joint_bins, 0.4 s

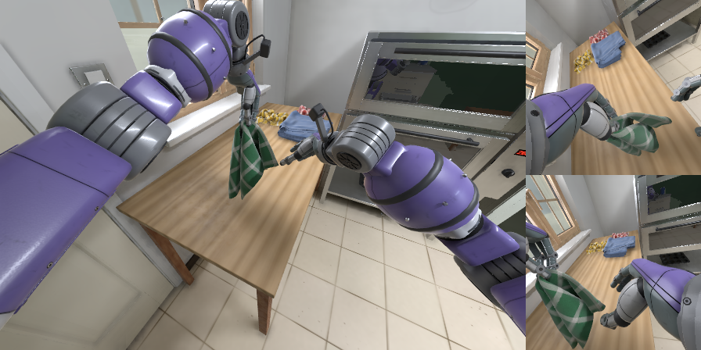R joints 77 38 -43 119 32 -80 105, 579 -75 1044, 34 65 -68, 85 -52 -8, 55, tips 14 12 125, 21 82 125, 4 82 125, -13 83 122. L joints 117 3 -50 40 53 -95 11, 661 41 1105, -26 8 -96, -92 29 27, 0, tips 16 -45 121, 20 -58 125, 4 -58 125, -13 -53 122. Torso joints 424. Base. Head 0 40. Camera 174 0 1315, 77 0 -64, 0 -100 0

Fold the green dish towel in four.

143 103 129 97 137 107 141 153 128 128 128 128 128 128 128 128 128 128 129 128 128 128 128 128 128 128 128 0 128 128 128 128 128 128 128 128 128 128 128 128 128 128 128 128 128 128
